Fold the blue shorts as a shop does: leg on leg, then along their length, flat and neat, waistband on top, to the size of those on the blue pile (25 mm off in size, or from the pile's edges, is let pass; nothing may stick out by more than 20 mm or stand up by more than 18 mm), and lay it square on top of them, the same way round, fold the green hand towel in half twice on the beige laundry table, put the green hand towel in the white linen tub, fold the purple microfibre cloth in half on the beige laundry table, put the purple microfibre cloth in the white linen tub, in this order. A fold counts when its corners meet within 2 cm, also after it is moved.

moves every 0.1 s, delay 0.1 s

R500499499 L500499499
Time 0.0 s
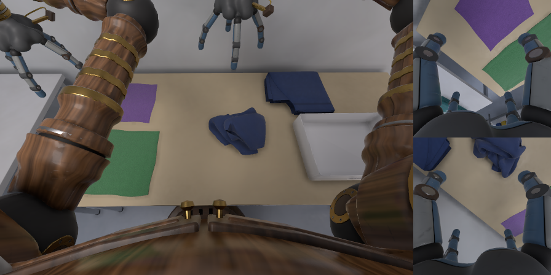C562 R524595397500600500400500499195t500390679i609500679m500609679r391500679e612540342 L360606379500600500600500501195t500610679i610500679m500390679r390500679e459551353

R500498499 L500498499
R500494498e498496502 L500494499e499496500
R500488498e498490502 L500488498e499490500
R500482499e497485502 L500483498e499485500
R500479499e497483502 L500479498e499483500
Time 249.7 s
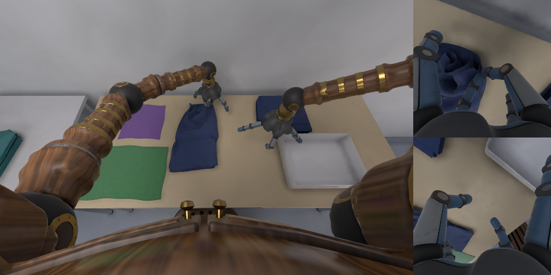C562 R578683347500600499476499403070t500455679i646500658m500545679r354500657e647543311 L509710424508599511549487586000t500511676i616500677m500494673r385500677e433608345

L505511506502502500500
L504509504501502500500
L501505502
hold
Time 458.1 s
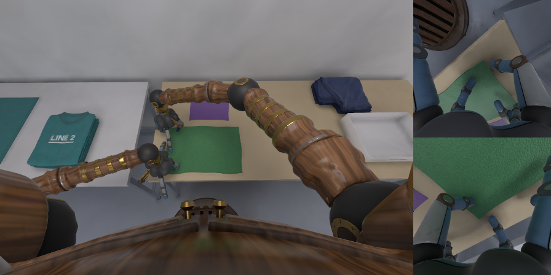C562 R447720380503600498401503490052t500464679i646500657m500536679r354500657e533605345 L445720319502600508401503490053t500536679i646500658m500463679r354500657e353627268

R502502499t500503499m500497500 Lt500499500
Rt500504499i498500501m500496499r501500501 L502502499t500496498i499500501m500505498r502500501
R503501499t500507498i493500506m500491497r507500506 L503502500t500493497i493500506m500510496r507500506
R504501500t500510496i492500506m500486494r508500506 L503501500t500490496m500515494r508500506
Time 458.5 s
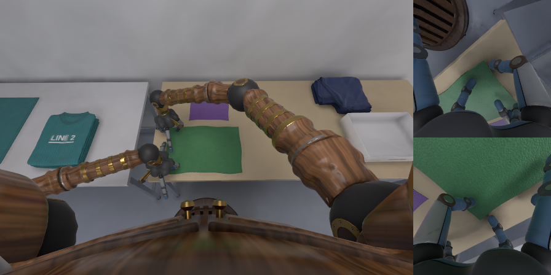C562 R448720381503600498401503490046t500467678i645500658m500533678r355500658e533606345 L445720319502600508401503490048t500534678i645500658m500466678r356500659e353628269

R504500500i492500506m500490496r508500506 L503500500t500494498i492500506m500510497r508500506
R504499499t500508497i492500506m500490496r508500506 L504499499t500493497i492500506m500509496r508500506
R504499499i492500505r508500505 L504499499i492500506m500506498r508500505
R504499499t500504499i492500505m500494498r508500505 L504499499t500495499i492500505m500505498r508500505
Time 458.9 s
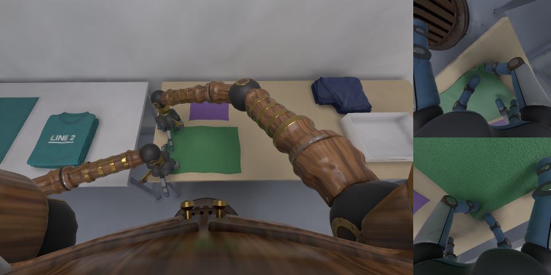C562 R449720381503600498401503490022t500478674i635500666m500520673r365500666e534606345 L447720319502600508401503490025t500524674i635500666m500480672r366500666e354629269

R504499499t500503499i492500505r508500505 L503499500i492500505r508500505
Rt500503500i493500504m500497500r508500505 L503499500t500498500i492500505m500503500r508500504
R503499499i493500504m500497500r508500504 L504499499t500498500i492500505m500503500r507500504
R504498499t500503500i493500504r508500504 L504499499t500498500i493500504m500503500r507500504
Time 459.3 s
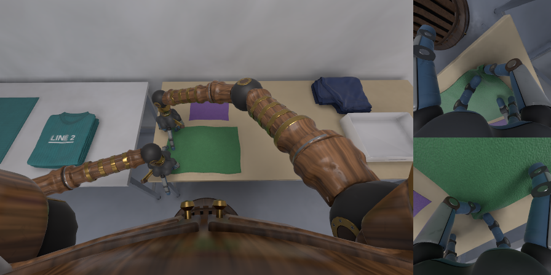C562 R450721381503600498401503490014t500481674i625500672m500516672r375500672e536606346 L448720319502600508401503490017t500520673i625500673m500484672r376500672e354629270

R504498500t500503499i494500503m500496499r507500504 L504499499t500497500m500503499
R503499500t500503499i494500503 L504500500t500497500r506500503
R503499499t500503500m500496499r503500502 L503500500t500497500i498500501m500503500
R504499499i497500502 L503499499
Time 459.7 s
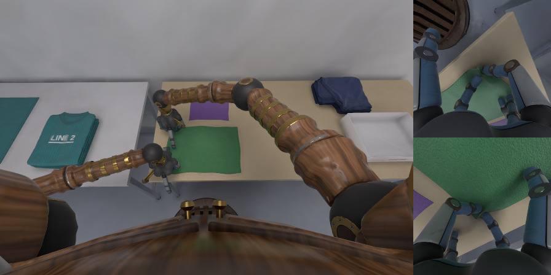C562 R451720381503600498401503490008t500485673i618500676m500512671r383500676e537606346 L449721319502600508401503490011t500517674i620500676m500487671r383500676e355630271

R504499499t500502500 L504499499t500498500m500503500
R504499499t500503499m500497499r501500500 L504499499t500497499i499500500m500503499
R504499500 L503499499t500497499m500504499
R504499500m500497499 L503499500t500497499i499500500
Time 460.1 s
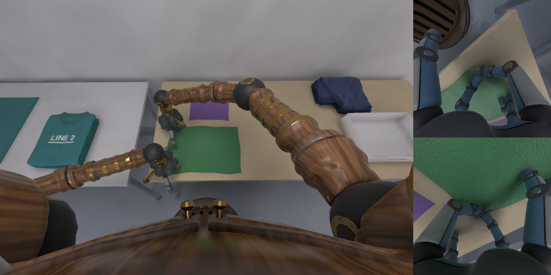C562 R453720381503600498401503490003t500487673i616500677m500511671r384500677e538606346 L450720319502600508401503490007t500515674i618500676m500489672r384500677e356631271

R503499499t500503499 L504500500t500497499i498500501
R503499499m500497499 L504500499t500497499m500504498
R503499499m500496498 Lt500497499
L502499499i499500500
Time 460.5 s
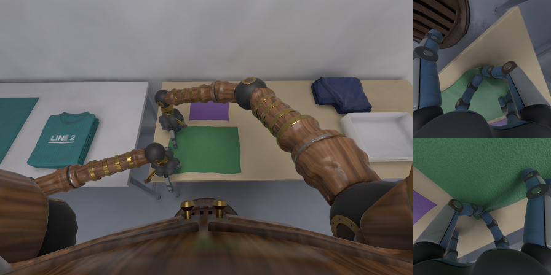C562 R454720381503600498401503490003t500488674i616500677m500510672r385500677e539606346 L451720319502600508401503490004t500513674i616500677m500490672r384500677e357631272

Rt500503499 Lt500497499m500505498
hold
Lt500497499
Rm500495498 Lt500496498
Rt500503499 Lm500505497
R502497500t500504498 L501498499
R504492500m500494497 L503492499502500501500
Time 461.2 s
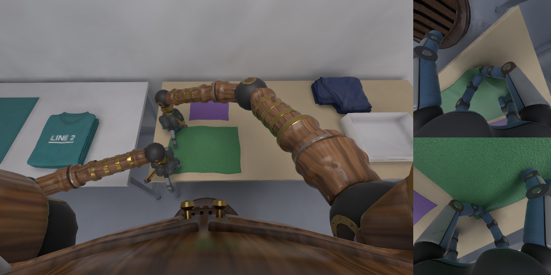C562 R454720381503600498401503490003t500488675i616500677m500510673r384500677e540606346 L451720319502600508401503490003t500513674i615500677m500490673r384500677e357632272

R506488499499500500500e505492504 L505487499504500501500
R506486499499500501500 L507486498504500501500
R507485499499500501500t500505498 L507486498504500502500
R508485499498500501500 L508486499504500502500
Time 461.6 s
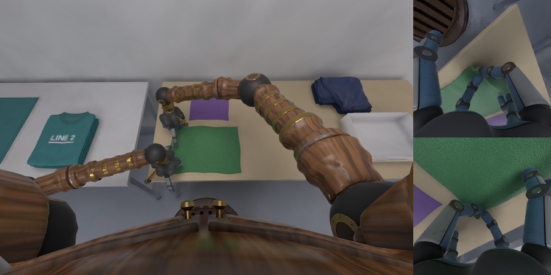C562 R455716381502600497401502490002t500488675i616500677m500510673r385500677e543603348 L453716319501599512401502490003t500512674i615500677m500490673r384500677e357632272

R509485500 L509486498504500502500
R509485499499500501500t500505497m500493496 L510485499505500502500m500505497e506506503
R510484499498500501500 L511485498505500502500
R511484499498500501500 L511485498504500502500
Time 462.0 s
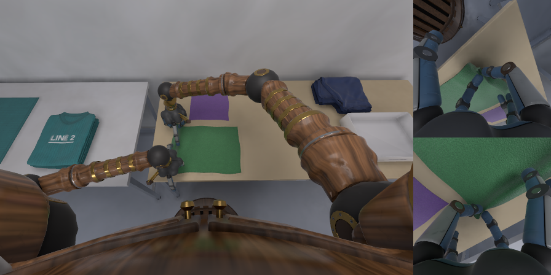C562 R459710381501600496401501490002t500489675i616500677m500510673r385500677e549600350 L456709319498598519401500490003t500512674i615500677m500490673r384500677e359633274

R513484500499500502500e515492505 L512485499503500502500
R514485499499500502500 L514485499501500502500
R515485499498501502500 L515485499500500502500
R515485499 L515485500500500503500
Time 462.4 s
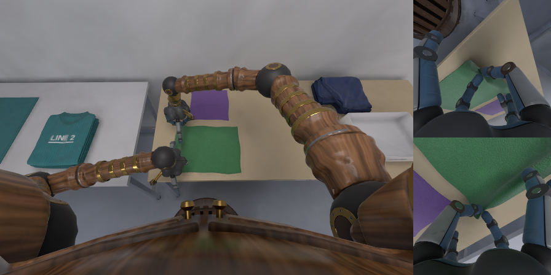C562 R464703381498600494401498490002t500489675i616500677m500511673r385500677e557597352 L461703319496597523401498490002t500512674i615500677m500490673r384500677e364637278

R516485499499500502500 L516486499500500503500
R516485499 L517486499500500502500
R517485499499500502500 L518486499500500502500
R518486499499500503500e523493500 L519486499500501503500e523505525
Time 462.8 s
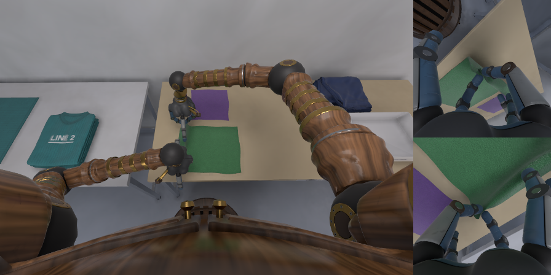C562 R470697381496600492401495491002t500489675i616500677m500511673r385500677e567594352 L467696319493597523401495490002t500512674i615500677m500490673r384500677e372642283

R520487499 L520487499500501503500e522498534
R521488499500500502500 L520488499500500503500e523496536
R521490499499501503500 L520490499500500503500e525496535
R522491499499501503500 L522492499500500503500e526496532
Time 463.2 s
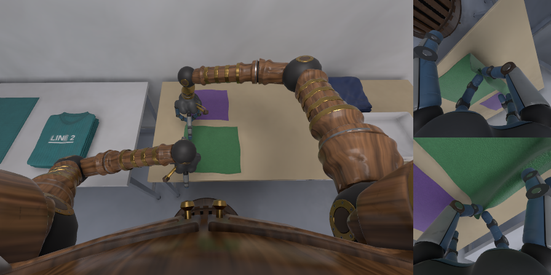C562 R478691380492599492401491491002t500489675i616500677m500511673r385500677e578591352 L475691318489597523401491490002t500512674i615500677m500490673r384500677e382642296

R522493499499500503500 L522494499500500503500e527493532
R522495498500500503500 L523495499500501503500e527485539
R523496498500500503500 L523496500500501503500e529480543
R524496499499500503500 L523497500499500503500e530480539
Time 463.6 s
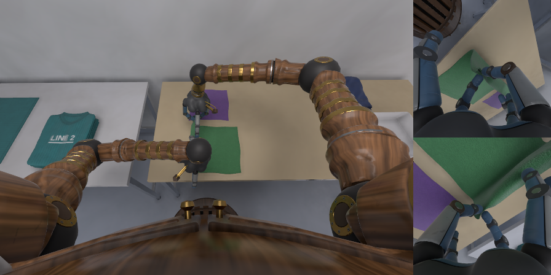C562 R487688380487599492401486492002t500489675i616500677m500511674r385500677e590590349 L485688318484596523401486491002t500512674i615500677m499490673r384500677e394639311

R523497499499500503500 L523498499499500503500e531483532
R522499499500500503500 L523499498500501502500e530487525
R521502498500500503500 L522502499500501502500e528489520
R521505499499501503500 L520506499499500503500e528487519
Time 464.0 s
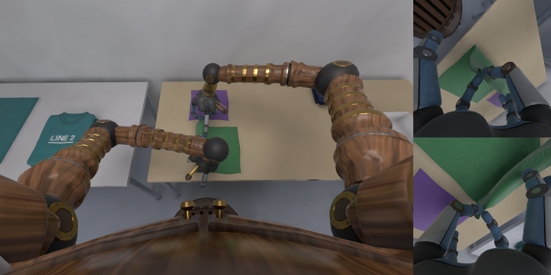C562 R497687380482598491402482492002t500489675i616500677m500511674r385500677e601591345 L495687318480595522402481491002t500512674i615500677m499491673r384500677e409632325

R520508499499501503500 L520508499499500502500e527485519
R520511499500500503500 L519510499500501502500e527484519
R519511499500500502500 L518511499500501502500e527484517
R518511498500500502500 L518511499500500502500e527484515
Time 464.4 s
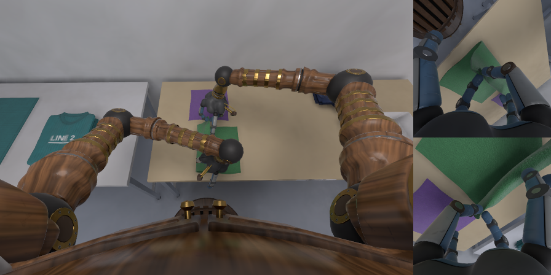C562 R506691379477597491403477492002t500489675i616500677m500511674r385500677e610594339 L503691318475594522403476492002t500512674i615500677m499491672r384500677e422626334

R517511498500500502500 L517511499500500502500e527483514
R517511499500501502500 L517511498499500502500e527483513
R516511499500501502500 L516511499e526482512
R515512499500500502500 L515512499500501501500e525483510
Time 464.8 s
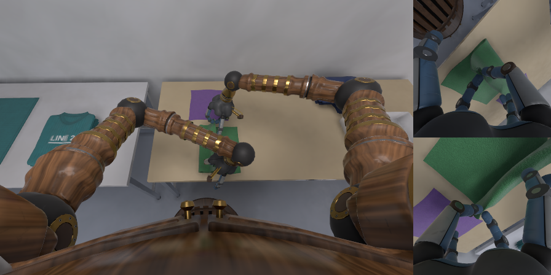C562 R514696379474596491404473493002t500489675i616500677m500511674r385500677e617597334 L511696318471593522404472492002t500512674i615500677m499491672r384500677e436619339

R514512499500500502500 L514512499500501501500e526484508
R514511498500500502500 L513511499499500501500e524487506
R513511498501500502500 L513511500499500501500e520495501
R513511499501501502500 L513511500500500501500
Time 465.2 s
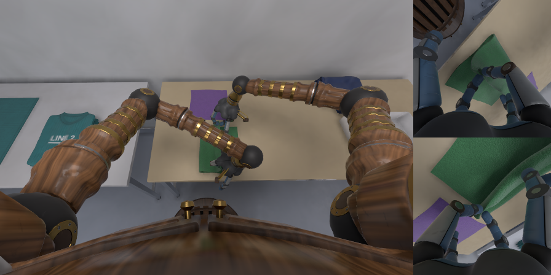C562 R520702379471595490405470493002t500489675i616500677m500511674r385500677e622601329 L518702317469593521405470493002t500512674i615500677m499491672r384500677e447612343

R512511499501501502500m500492496 L512511498500500502500
R512510498 L512510498
R512509499501501501500 L511509499500501501500
R511509499501501502500 L511509499500501501500
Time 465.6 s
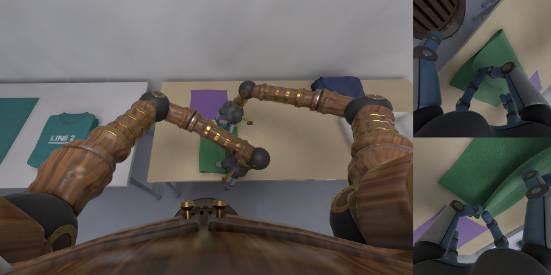C562 R526707379468594492406468493002t500489675i616500677m500511674r385500677e625604324 L524707318466592521406467493002t500512674i615500677m499491672r384500677e455614341

R510509498t500505497 L510509499500500501500
R510508498500500501500 L510508499500500501500
R508506499501500501500 L508507499
hold
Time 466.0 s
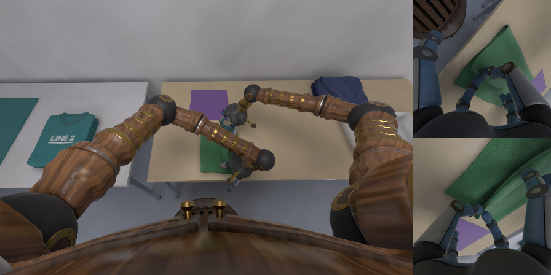C562 R531711378466594493406465494002t500489675i616500677m500510674r385500677e628607320 L529711318464591521407464493002t500512674i615500677m499491672r384500677e461616338

hold
hold
R499499499
hold
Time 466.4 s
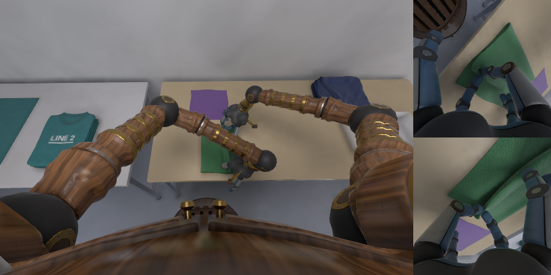C562 R532712378465594493407465494002t500489675i616500677m500510674r385500677e629608319 L530712317464591521407465493002t500512674i615500677m499491672r384500677e462617338

hold
hold
hold
R501501499500500502500 L499501499500499502500
R503503499499499504500 L500503499500499504500
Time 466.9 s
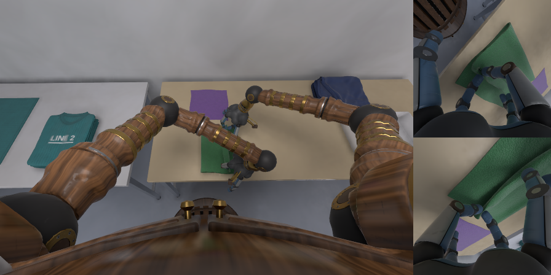C562 R532712378465593493407464493002t500489675i616500677m500510674r385500677e629608318 L530712317464591521407464493002t500512674i615500677m499491672r384500677e462617338

R505504499499498505500 L503504499499499505500
R505504499500498506500 L503504499499498506500
R505504500500499506500 L502505499500498506500e519497496
R505505499500499506500m500492495 L502505499500499505500e521492498
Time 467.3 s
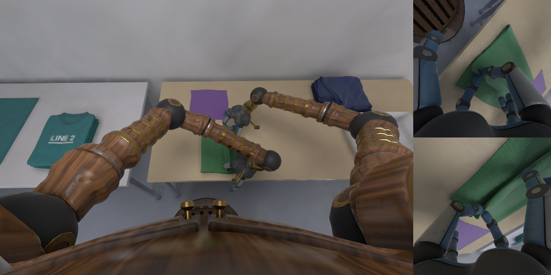C562 R534714378457590492410457492002t500489675i616500677m500511674r385500677e630612314 L530714317456588519410456491002t500513674i615500677m499491672r384500677e468618335

R504504499500498505500 L502503500500499505500e519492498
R504503500500499504500 L501502499500498504500e517494497
R501502499 L500501499499499502500
R500500499500500501500
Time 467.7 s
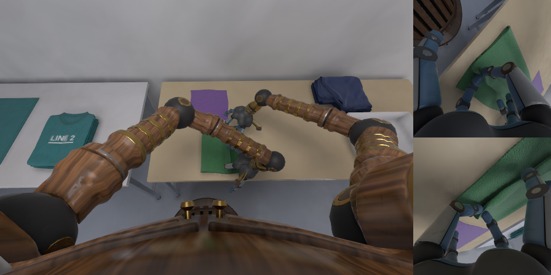C562 R536716379451587491414450490002t500489675i616500677m500511674r385500677e631616310 L531716317449584518414450489002t500513674i615500677m499491672r384500677e476615334

R499499499 L498500499500500500500
hold
hold
L500499499
hold
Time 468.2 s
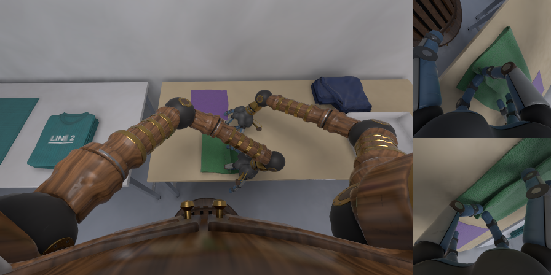C562 R536716379451586491414450490002t500489675i616500677m500511674r385500677e631616310 L531716317449584517414450490002t500513674i615500677m499491672r384500677e476615334

R499499499
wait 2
Rt500503499m500495497 Lt500491495i501500499m501512493r499500500
R500498499t500502499m500496498 L500498500t500489494m501514491
Rt500499500i508500496m500499499r492500496 Lt500494497i509500496m501508495r492500496
R500497499t500494502i519500490m500505502r483500491 L500498499t500504501i520500489m501495502r483500490
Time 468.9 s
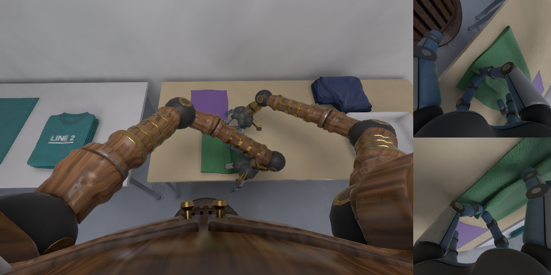C562 R536716378451586491414450490002t500489675i616500677m500511675r385500677e631616310 L531716317449584518414450490001t500512674i616500676m499491672r383500677e476615334

R500497499t500489503i523500486m500512504r475500485 L500498499t500511504i523500486m501487506r478500487
R501498499t500492503i520500485m500510504r483500489 L501498499t500511505i519500487m501485507r480500486
R501498499t500492502i513500489m500510503r486500489e499497504 L501498499t500510503i512500490m500487505r487500490
Rt500496501m500505501e499496505 L500498499t500504501m500494502
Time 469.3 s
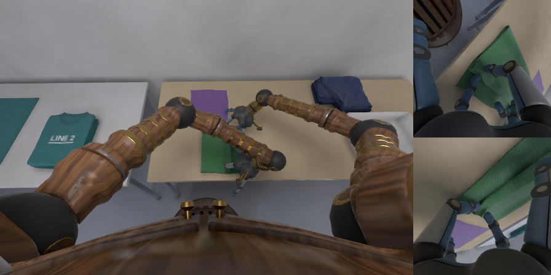C562 R537716379451586491414450490021t500479678i638500664m500520678r361500664e632616309 L532715318449584517414450490021t500521678i640500663m500481677r360500663e477615334

R500497499t500494500m500506500 L500498499t500504500i503500497m500494500
R500497498 L501497499t500503500r495500496
R503494499 L503494499m500497500
R506491500t500498500m500503500 L506491498t500502500m500498500r498500498
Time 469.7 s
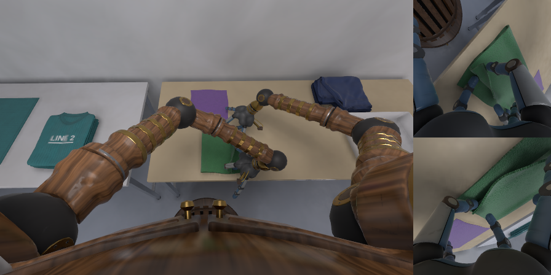C562 R537715378451586491414450490034t500472679i645500658m500527678r354500658e633614310 L533714317449584517414450490035t500527679i646500657m500473679r356500659e477614334

R508488501t500498500m500503500 L508489498t500502500m500498500e513487502
R509487500t500497500m500503500 L509488498t500502500m500498500e518479504
R510485500t500497500m500503500 L510485498t500503500m500497500e515484502
R509484501t500497500m500503500 L510484498e510490500
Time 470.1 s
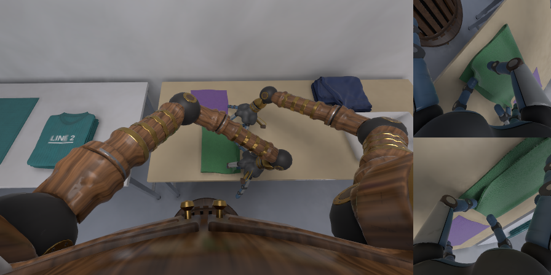C562 R541710379451587491414450490040t500470679i645500658m500530678r354500657e635612309 L536710317449584518414450490040t500530679i646500657m500470679r354500657e482609335

R508484501t500497500m500504500 L508484498t500504500m500496500e509491500
R508484501t500497500 L508483498t500502500m500498500e511486502
R508484501m500503500 L508484498t500503500m500496500e512484502
R507485500 L507485497e512483501
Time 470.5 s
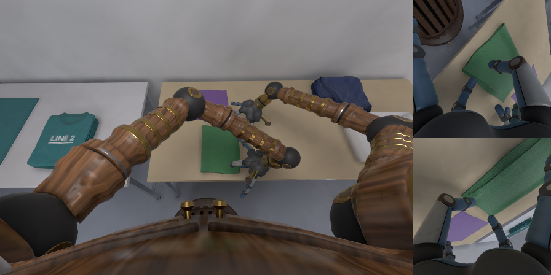C562 R545704380451587491414450490048t500466679i645500658m500534678r354500657e639608307 L540703317449584518414450490047t500534679i646500657m500467679r354500657e486603336

R505486500t500499500 L505486498e511483501
R504488500 L504488498e509485501
R502492500 L502493498
hold
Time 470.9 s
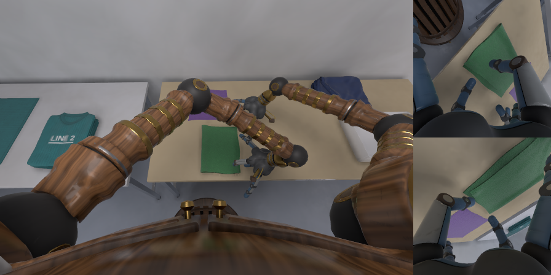C562 R548698380451587491414450490051t500464679i645500658m500536678r354500657e641605307 L543698316449584518414450490052t500535679i646500657m500464679r354500657e490596337

hold
hold
hold
R493501497500500499500 L494502500m500501500
R487503495t500504499i499500501m500495499r502500501 L489504500499499499500t500498500m500502500
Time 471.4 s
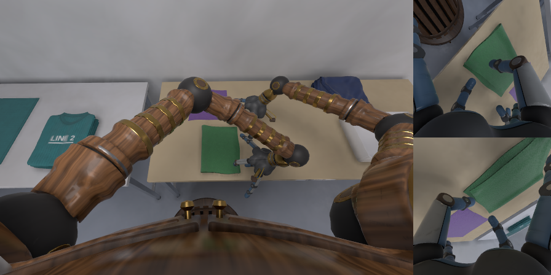C562 R548698380451586491414450490051t500464679i645500658m500536678r354500657e641604307 L544697316449584517414450490052t500535679i646500657m500464679r354500657e490596336

R482505493500500498500t500502500i501500500m500499500r500501500 L486506501499499498500t500496498i499500501m500505498r501500501
R480506493t500504498i499500501m500494498r501500501 L484508502499499498500t500498500i500500501m500502500r500499500
R480508492500500498500t500511495i494500505m500485493r506500505 L484510501499499498500t500497499i499500501m500505498r501500501
R481510493501500498500t500500501i501500500m500501501r500500499 L485512501499499498500t500492497i494500505m500513495r505500504e485505505
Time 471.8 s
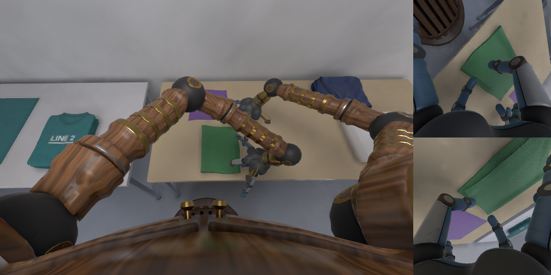C562 R541700378452587490413452490046t500467678i646500658m500533678r354500658e639606309 L538700317450585516413452489046t500533678i646500658m500467678r354500658e484598339

R483512494501500498500t500503500i499500501m500495499r501500501 L487513501498499497500t500501500i501500500m500499500r500501500e486504505
R487514494500500498500t500495503i503500497m500506504r496500496 L489514500498499497500t500495498i498500502m500507497r502500502
R491514496500500498500t500501500i501500499m500500501r498500499e490504508 L492514500498499498500t500503502i503500497m500495503r497500497
R494514497501500498500t500509496i496500503m500489495r504500503 L495515500499499498500t500498499i501500500m500504499r500499500
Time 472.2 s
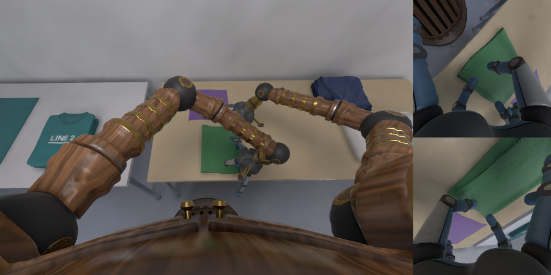C562 R535705376455589490412454490036t500471677i644500659m500527676r356500659e635608312 L533706317454588513411455489037t500529677i644500659m500473676r356500659e477600341

R497515498t500501500i501500499m500498500r499500500 L498515500t500489495i495500504m500516492r503500502
R498515498t500505498i497500503m500491496r503500502 L499514499t500500501i501500499m500499501r497500497
R499512499t500494503i503500498m500508504r495500496 L500512498t500495499i497500502m500506498r498500498
R500510499 L499509499t500507504i504500497m500488506r495500496
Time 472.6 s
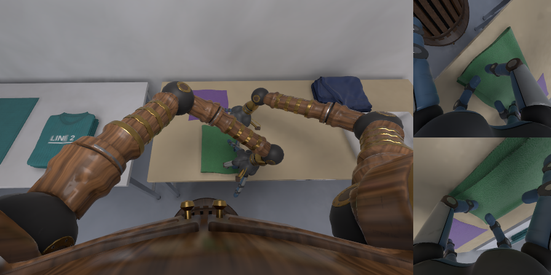C562 R533713375457590491411456490028t500475676i644500659m500522675r359500662e632611313 L532713318455588511411456489021t500523675i642500661m500482673r361500663e476604340

R499506499r497500497 L499504499r495500496
R499501499t500499501i501500499r496500496 L499501499
R499499499500500499500r495500496 Lr496500497
Rr495500496
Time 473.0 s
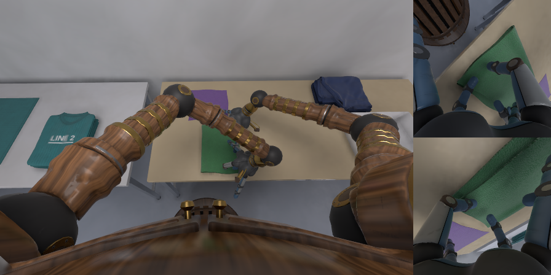C562 R533716375457590491411456490039t500471678i646500658m500529679r359500662e631613313 L532716318455588512411456489038t500529678i646500658m500472678r356500660e476605339

hold
R500500499r499500499 L499501499m500498501
R500501499t500499501 L499502499
R500501500 L500502499
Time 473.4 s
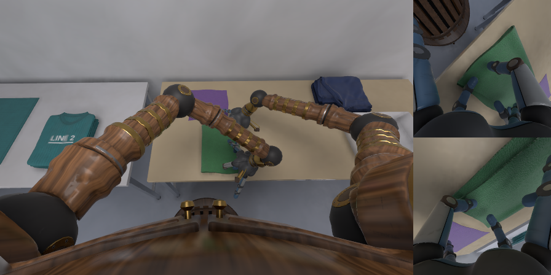C562 R533716375457590491411457490038t500471679i646500657m500529679r355500659e631612313 L532716318455589512411456489039t500529679i646500658m500471678r355500658e476606339

R501500501t500498501 L501501499m500498502
R502499502t500497501r498500498 L502500499m500497502
R503499503 L502500499m500496502
R503499504 L502500499m500495502
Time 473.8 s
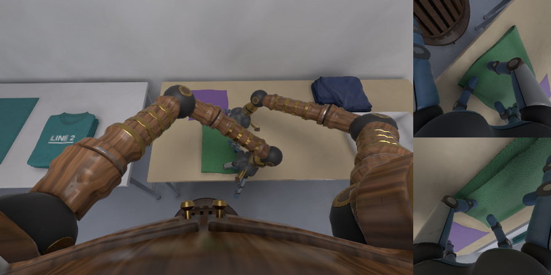C562 R534716376457590491411457490038t500472679i646500657m500529679r356500659e631613313 L533716318455589512411456489037t500529679i646500658m499473678r355500659e477606339

R502500503t500497501 L502500499m501494502
R501500503t500496501 L502500499
R501499502 L501500499m502494502
R501499501 Lm503494502
